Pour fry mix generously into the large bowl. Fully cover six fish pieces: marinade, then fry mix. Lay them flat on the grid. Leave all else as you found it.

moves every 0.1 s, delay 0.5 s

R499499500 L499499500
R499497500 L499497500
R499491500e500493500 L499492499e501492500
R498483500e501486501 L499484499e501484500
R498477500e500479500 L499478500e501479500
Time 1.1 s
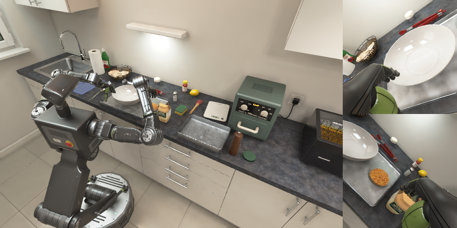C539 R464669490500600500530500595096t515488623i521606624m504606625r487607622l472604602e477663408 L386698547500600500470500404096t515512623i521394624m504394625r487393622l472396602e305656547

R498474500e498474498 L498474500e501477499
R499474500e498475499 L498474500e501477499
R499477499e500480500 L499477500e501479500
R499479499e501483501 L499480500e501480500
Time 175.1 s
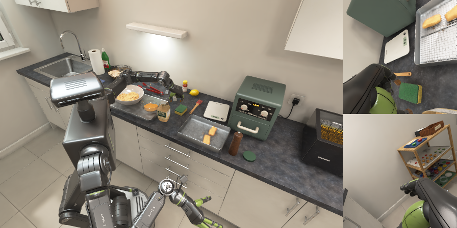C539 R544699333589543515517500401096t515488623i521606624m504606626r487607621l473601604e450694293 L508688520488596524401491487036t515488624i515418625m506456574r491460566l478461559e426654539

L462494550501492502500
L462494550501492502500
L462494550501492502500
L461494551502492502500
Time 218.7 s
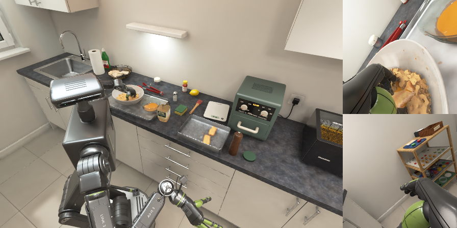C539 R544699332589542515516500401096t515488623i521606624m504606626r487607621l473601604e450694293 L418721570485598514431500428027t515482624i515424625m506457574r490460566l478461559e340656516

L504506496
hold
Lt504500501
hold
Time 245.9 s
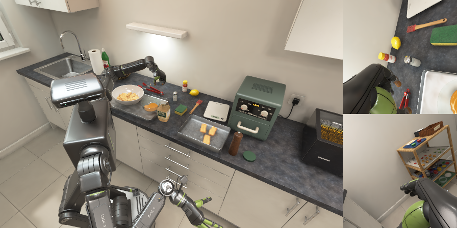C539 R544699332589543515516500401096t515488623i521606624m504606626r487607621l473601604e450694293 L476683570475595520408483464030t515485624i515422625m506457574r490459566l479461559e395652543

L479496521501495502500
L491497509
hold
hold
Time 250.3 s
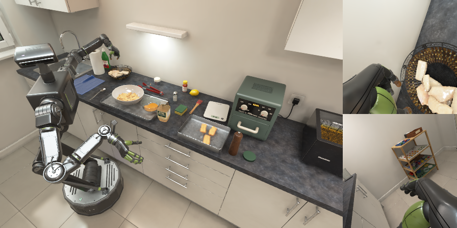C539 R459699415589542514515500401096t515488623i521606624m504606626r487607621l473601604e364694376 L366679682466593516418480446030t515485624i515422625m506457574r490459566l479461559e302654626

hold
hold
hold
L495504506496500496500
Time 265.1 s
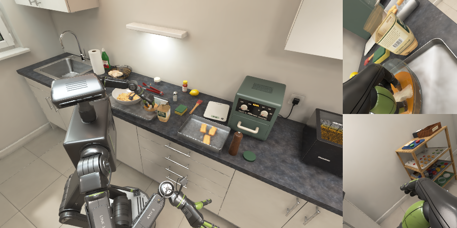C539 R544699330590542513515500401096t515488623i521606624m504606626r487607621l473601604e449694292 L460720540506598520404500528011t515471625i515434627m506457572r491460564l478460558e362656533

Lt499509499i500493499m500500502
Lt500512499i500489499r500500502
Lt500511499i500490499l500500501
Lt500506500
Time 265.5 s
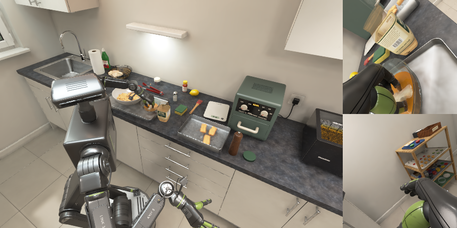C539 R544699330590542513515500401096t515488623i521606624m504606626r487607621l473601604e449694292 L460720540506598520404500528011t515471625i515434627m506457572r491460564l478460558e362656533

hold
hold
hold
Li500501500
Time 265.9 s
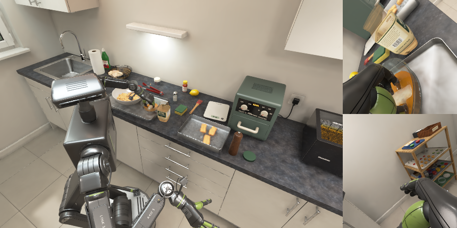C539 R544699330590542513515500401096t515488623i521606624m504606626r487607621l473601604e449694292 L460721541506598520404500528024t515480624i515426626m506457574r491460566l479461559e362656533

L500497499
L500489499
L500482502
L502480509
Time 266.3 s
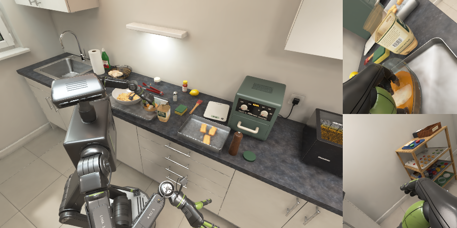C539 R544699330590542513515500401096t515488623i521606624m504606626r487607621l473601604e449694292 L460721541506598520404500528030t515484625i515422625m506457574r491460566l479461560e362656533

L504481516
L506485519
L506489517
L503494509
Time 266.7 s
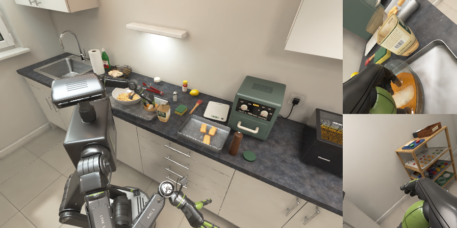C539 R544699330590542513515500401096t515488623i521606624m504606626r487607621l473601604e449694292 L460718541506598520404500528030t515484625i515422625m506457574r491460566l479461560e362656533

hold
hold
hold
hold
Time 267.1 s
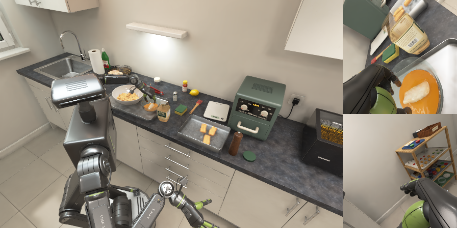C539 R544699330590542513515500401096t515488623i521606624m504606626r487607621l473601604e449694292 L462711548506598520404500528030t515484625i515422625m506457574r491460566l479461560e363656534

hold
L495499488500504500500
L491500476500509500500
L490505474500510500500e488504493
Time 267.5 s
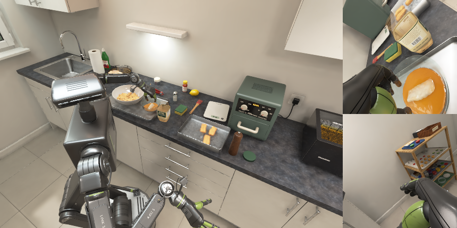C539 R544699330590542513515500401096t515488623i521606624m504606626r487607621l473601604e449694292 L462710549506598520404500528030t515484625i515422625m506457574r491460566l479461560e364656534

L492511479500508500500
L496516489
L498519496500501500500
L500519500
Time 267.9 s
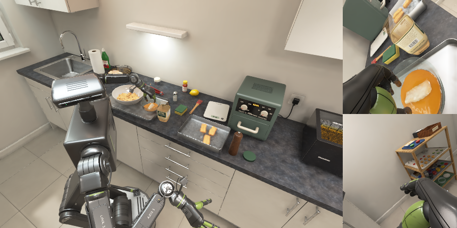C539 R544699330590543513515500401096t515488623i521606624m504606626r487607621l473601604e449694292 L461710546507598519405500532030t515484625i515422625m506457574r491460566l479461560e363656534

L501517500
L500510500
L500503500
hold
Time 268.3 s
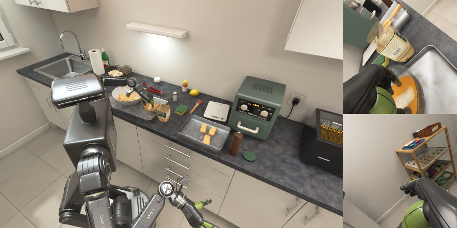C539 R544699330590542513515500401096t515488623i521606624m504606626r487607621l473601604e449694292 L458715538509598519409500541030t515484625i515422625m506457574r491460566l479461560e360657532

Lt502501500
hold
hold
L499503499t502494500i500507500
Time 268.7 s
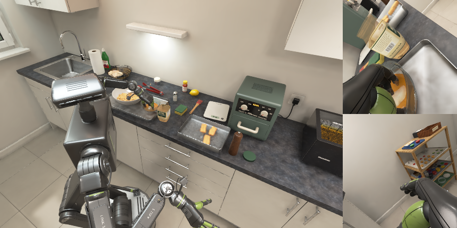C539 R544699330590542513515500401096t515488623i521606624m504606626r487607621l473601604e449694292 L458721538509598519409500541028t514483624i515422625m506457574r491460566l479461560e361657532

L499505499t502489500i500512500
L499505500t502489500i500512500
L500505500t501498500i500503500r500500499
Lt502491498i501508498m500500498r499500498l500500498
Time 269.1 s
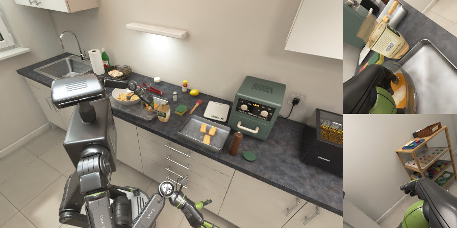C539 R544699330590542513515500401096t515488623i521606624m504606626r487607621l473601604e449694292 L458721538509598519409500541028t514483624i515422625m506457574r491460566l479461560e361657532

Lt503486497i502512497m500500497r500500497
L500505501t503485497i502513497m500500497r500500497l501500497
Lm500500497r500500497
Lm500500497r500500497l501499497
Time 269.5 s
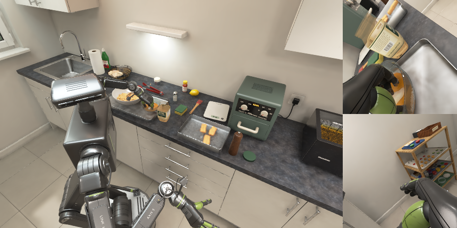C539 R544699329590542513515500401096t515488623i521606624m504606626r487607621l473601604e449694292 L458722538509598519409500541018t514476624i515431626m506457574r491460566l479461560e361656532

Lm500500497r500500497
Lm500500497r500500497l500500498
Lm500500497r500500497l500500498
hold
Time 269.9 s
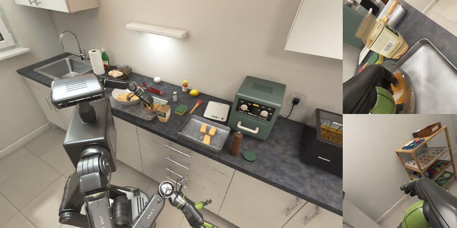C539 R544699329590542513515500401096t515488623i521606624m504606626r487607621l473601604e449694292 L458722538509598519409500541012t514472623i516434625m506456572r490460564l479461558e362656533

L499501501t502493499i501508498m500500497r500499498l500499498
L499493500t501495500i500506499m500500497l500499498
L499485500t501496500i500505499m500499498
L500480500t500498500i500502500m500499500r499498500l500499500
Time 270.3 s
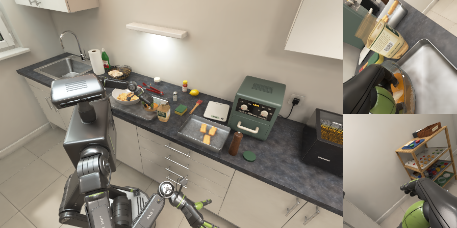C539 R544699329590542513515500401096t515488623i521606624m504606626r487607621l473601604e449694292 L459722538509598519409501541010t514471623i516435625m506456568r490460560l479460555e362656533

L501478501t500497499i500503499m500500502r499499501l500500502e499503499
L502474503m500500503r499499502e501504500
L503473506499500501500m500500503r500500502l501501502
L505474510496500502500i501505499m500500503r500500502l501501502
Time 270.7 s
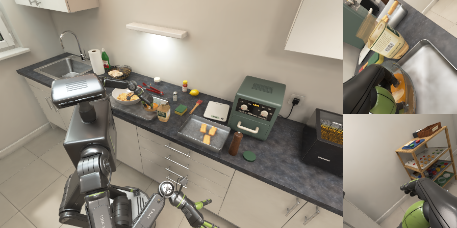C539 R544699330590542513515500401096t515488623i521606624m504606626r487607621l473601604e449695292 L458721538509598519409500541011t515471624i515435625m506456564r491459558l479459552e361656532

L508479516493500503500
L510486522490500504500
L512493526488501505500
L513499528488501505500
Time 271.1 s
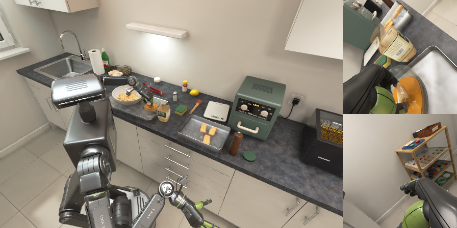C539 R544699330590542513515500401096t515488623i521606624m504606626r487607621l473601604e449695292 L459712539509598519409500541013t515472624i515433625m506456566r490458559l478459553e360657532

L512503526489500505500
L509508520492500504500
L505511510
L500514500502499499500
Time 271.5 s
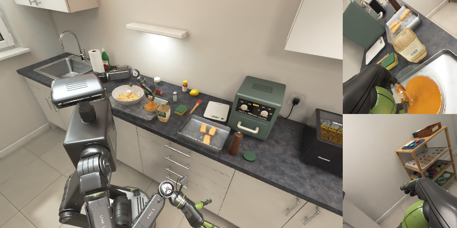C539 R544699330590542513515500401096t515488623i521606624m504606626r487607621l473601604e449694292 L462703547503600506409500541012t515472624i515434625m507456568r490458561l479460555e367657535

L497514494507499497500
L494514490510500496500
L493514488512500495500
L494515487513499495500
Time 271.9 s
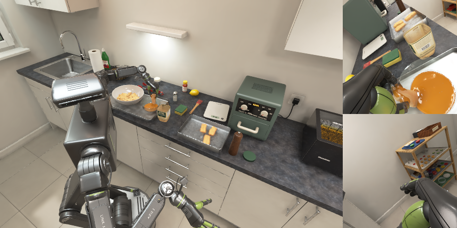C539 R544699330589543513515500401096t515488623i521606624m504606626r487607621l473601604e449694292 L467706557496600491409500542012t515472624i515434625m507456568r490458561l479460555e381656541

L494515486511499495500
L495513487509500496500e484501492
L495510489506500497500e489502495
L496508490e493501498
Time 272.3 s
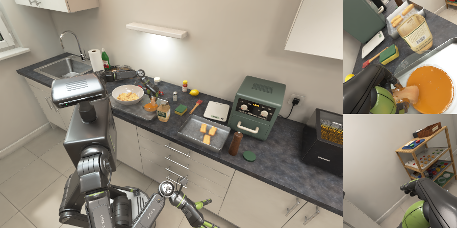C539 R544699330590542513515500401096t515488623i521606624m504606626r487607621l473601604e449694292 L466713554501600502409500541012t515472624i515434625m507456568r490458561l479460555e377656540

L497506493
hold
hold
hold
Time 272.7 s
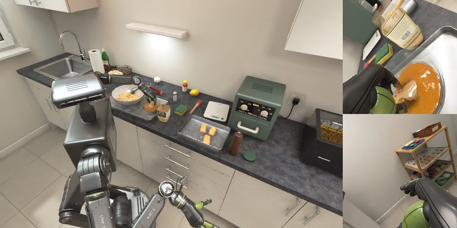C539 R544699330590543513515500401096t515488623i521606624m504606626r487607621l473601604e449695292 L464719549508598518409500541012t514472624i515434625m507456568r490458561l479460555e369656536

hold
hold
hold
hold
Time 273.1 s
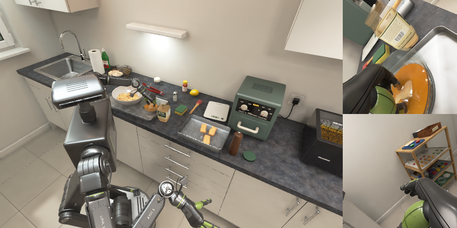C539 R544699330590542513515500401096t515488623i521606624m504606626r487607621l473601604e449695292 L463721547509598519409500541012t514472624i515434625m507456568r490458561l479460555e367656535

Lt501498500i500503500m500500501r500501501
Lt501503500i500497500m500500502r500500502l500500502
Lt501509500i500491500m500500505r500500503l500501503
Lt501511500i500490500m500500505r500499503
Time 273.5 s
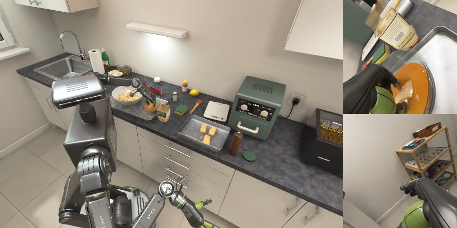C539 R544699330590542513515500401096t515488623i521606624m504606626r487607621l473601604e449695292 L463721547509598519409500541012t514472624i515434625m507456568r490458561l479460555e367656535

Lt500510500i499491500m500501503r500500502l500501502
Lt500505500i500496500m500500502r500500502l500500502
Lr500501501
Lr500501501
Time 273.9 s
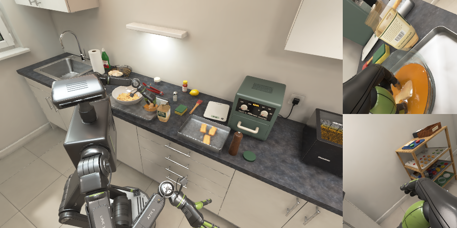C539 R544699330590542513515500401096t515488623i521606624m504606626r487607621l473601604e449695292 L463721547509598519409500541015t515474624i515432625m507456570r490459562l479460556e367656535

Lr500501501
hold
L500494499
L500484499
